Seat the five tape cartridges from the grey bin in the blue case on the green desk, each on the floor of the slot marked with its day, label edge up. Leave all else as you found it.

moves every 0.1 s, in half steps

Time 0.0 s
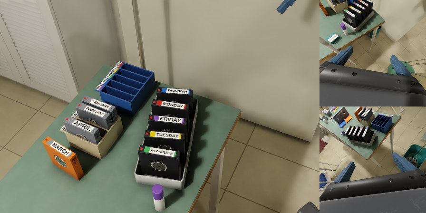C549 R566655477434565463465516592110e702693518 L547662320486567573598500519110e645653196

R502498501 L502496501500500500460
L500494506500498500460
L496492514500496500460
R504496501 L489488528498492501460
L482484540498488501460
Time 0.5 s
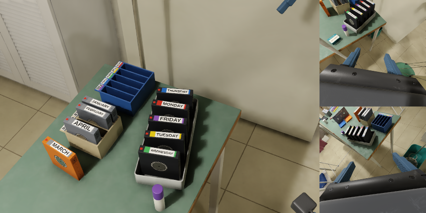C549 R566655477434565463465516592110e702693518 L544661324483568572597500523070e642650196

L477480552498484499466
L472480562499480498500
L470480564500480500500
L475484557500480500500
L482486545500484500500
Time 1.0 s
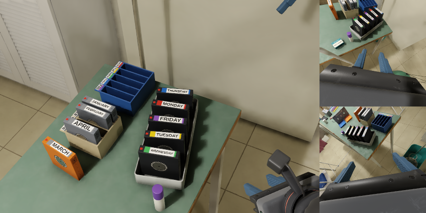C549 R566655477434565463465516592110e702693518 L537657339472569567592499539036e626626198

L488490532500490500500
L495492518
L502496506501498502500
R502496499
hold
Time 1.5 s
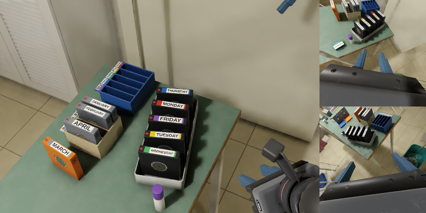C549 R566655477434565463465516592110e702693518 L535657343470568566591500542036e620615200

hold
hold
L504496501
L506492500
hold
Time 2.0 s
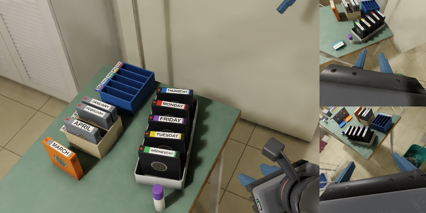C549 R566655477434565463465516592110e702693518 L535656343470568566591500542036e620615200

R504498501
hold
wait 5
R502496501
L504496499499498498500
hold
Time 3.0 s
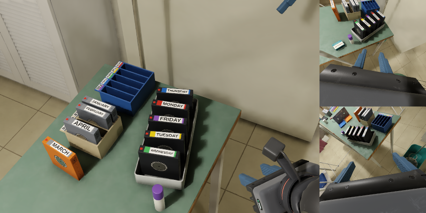C549 R566655477434565463465516592110e702693518 L535656343470568566591499542036e620615200

L504498499
hold
L504498499500498500500
L502498499
L502498499502498499500
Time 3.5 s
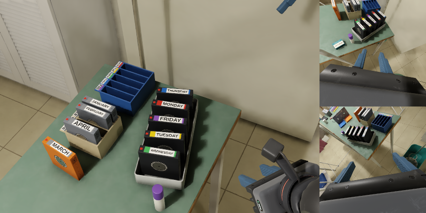C549 R566655477434565463465516592110e702693518 L535657343469569566590499544036e620615200

L502498499e491482507
Le491484505
L502498499500498500500
Le491476505
L504500499500498500500
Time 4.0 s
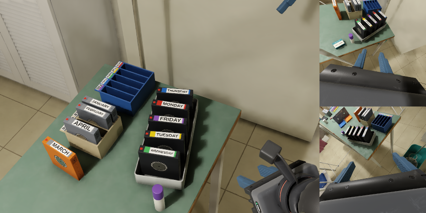C549 R566655477434565463465516592110e702693518 L535657343468569566589498545036e620618200

L503498497502496499500e490478507
L503500497e492476502
L504500499501498498500e490474503
L504500499e487470506
L504498499500498500500e489476505
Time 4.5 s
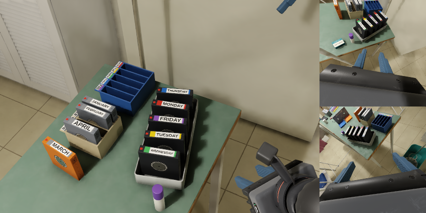C549 R566655477434565463465516592110e702693518 L534658343468568566588496547036e620619200

L506500498500496500500e490486507
L506498498e493494504
L506500498502498499500e492474502
L504500499502498499500e490492507
L504498499500496500500e493524506
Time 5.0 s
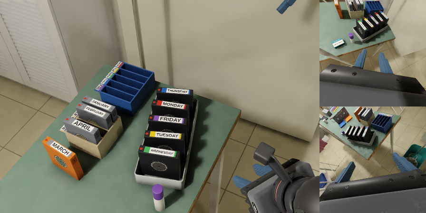C549 R566655477434565463465516592110e702693518 L533659344467568565587495549036e618610201

L502500501e495560505
L501500504501498498500e493558506
L501500504501498498500e489554512
L502498506502496499500e489546512
L502500508e489546512
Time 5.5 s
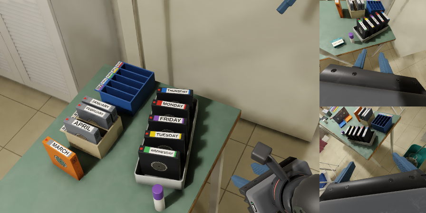C549 R566655477434565463465516592110e702693518 L532660345466568565585494552036e617615202

L501498510502498499500e488538510
L501500510e485534513
L499498511500498500500e482532516
L501500510499496498500e482532516
L501498512e483528513
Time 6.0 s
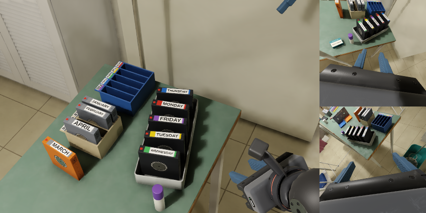C549 R566655477434565463465516592110e702693518 L532661348465568565585493553036e615618203

L501498512e483524513
L499498513500498500500e483524513
L499498513e481518514
L499498513e481516514
L499496513500498500500e480514516
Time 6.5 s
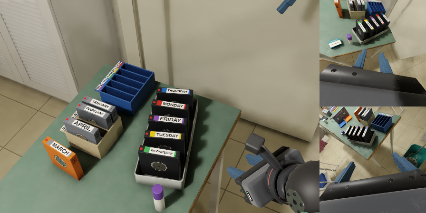C549 R566655477434565463465516592110e702693518 L531661351465568564583492554036e612619205

L499498513e480512516
L500496515500498500500e481514514
L502496514e480512516
L501496512500498500500e482512516
L499494513e480506516
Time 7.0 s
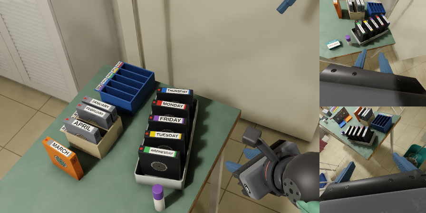C549 R566655477434565463465516592110e702693518 L530661354464568564583492556036e609619208

L499496513e480506516
L499494513498498501500e478504517
L499494511e480506516
L499492513e480504516
L499494511501498502500e482502516
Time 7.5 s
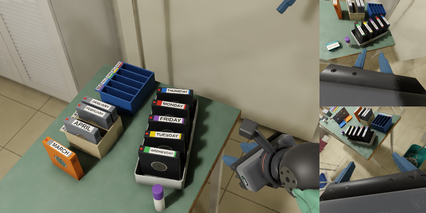C549 R566655477434565463465516592110e702693518 L529661358463569563582492557036e606618210

L499494511499498502500e481498514
L500494508e482500516
L498492509498498501500e480496516
L498494509e480494516
L498492509e482498516
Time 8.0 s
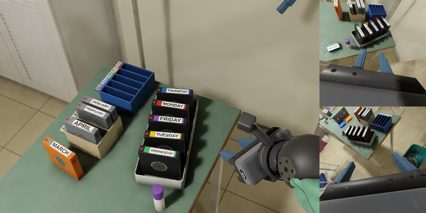C549 R566655477434565463465516592110e702693518 L528660360462569561581493558036e603616212

L500492506499498502500e483500515
L500494506e483494513
L500492506e483496515
L500490506498500501500e483492513
L500494506498498501500e483492513
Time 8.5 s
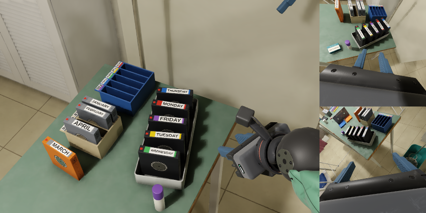C549 R566655477434565463465516592110e702693518 L527659362461569560581495559036e601614213

L499494504499498502500e485494513
L499492504e485498515
L499492504498498501500e484492511
L501494502498498501500
L499492502
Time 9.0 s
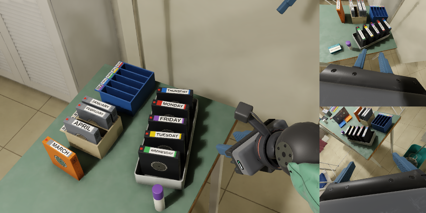C549 R566655477434565463465516592110e702693518 L526658362459570559580496560036e600611214

L501492502499500502500
L501494502e487494512
L501494502498498501500e486490510
L501492502498498501500e487494512
L501494502e486496510
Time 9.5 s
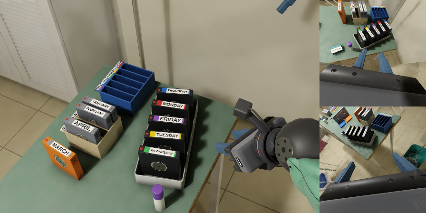C549 R566655477434565463465516592110e702693518 L525657363458570558579498561036e599610215

Le489496512
hold
L502494501
hold
L502494501499498502500
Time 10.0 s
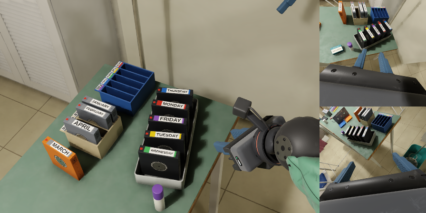C549 R566655477434565463465516592110e702693518 L525657363458570557579498561036e599609215

L502496501
L502496501500500500500
hold
hold
hold
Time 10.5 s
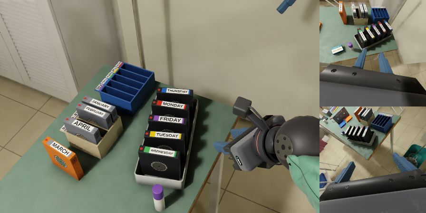C549 R566655477434565463465516592110e702693518 L525657363457570557579498561036e599609216

L497498511500498500500
L492498523498494501500
L485502542498490499500e449498548
L478504554498484499500e438494561
L468506569497480497500e425498581
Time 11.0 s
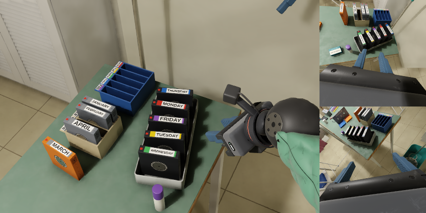C549 R566655477434565463465516592110e702693518 L521658370454571553574498567036e591608223

L461508582497476497500
L459514589497474497500
L458520593498474499500
L459524591496474499500
L459530589496472501500e431520623
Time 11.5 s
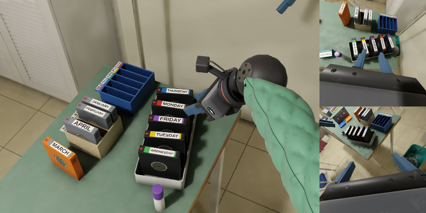C549 R566655477434565463465516592110e702693518 L509664395445574538556499583036e572611249

L460538586498472501500e438518626
L463544581498472501500
L465552574498472501500
R502494499 L468554569499474502500
L474556555499478502500
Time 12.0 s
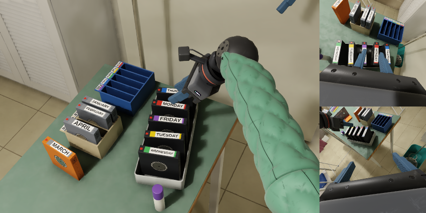C549 R566655477434565463465516592110e702693518 L499678415437575523534500594036e560617277

L481546543501482502500
L489536526501486502500
L494524516501490502500e492518546
L500512506e496510528
Le497502518
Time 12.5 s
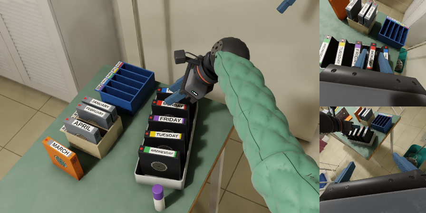C549 R566655477434565463465516592110e702693518 L496685421435574517526500597036e558622289

L502498499
hold
hold
R502498501
L502498499
hold
L502498499
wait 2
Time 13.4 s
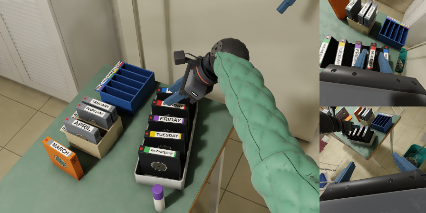C549 R566655477434565463465516592110e702693518 L496685421435574517526500597036e558621289

L502496499
L502504501
L505520503
L505538503
L504550501
L502552501
